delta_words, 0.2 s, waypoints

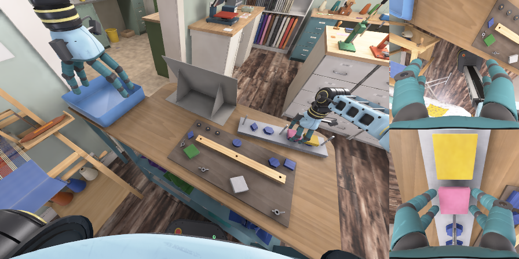R 488 524 387, 0 100 0, -35 0 -94, 61, tips 18 -39 131, 19 39 131, -19 38 131, -19 -39 131. L -244 212 313, 0 100 0, 99 0 -11, 112, tips 19 66 131, 19 -66 131, -19 -66 131, -19 66 131. Base. Camera 575, 0 78 62, 100 0 0

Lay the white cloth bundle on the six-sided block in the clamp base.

R left 2 up 26 near 2 tipaway 0 open 1t500500500i500500500m500500500r500501500 L right 0 B500500500
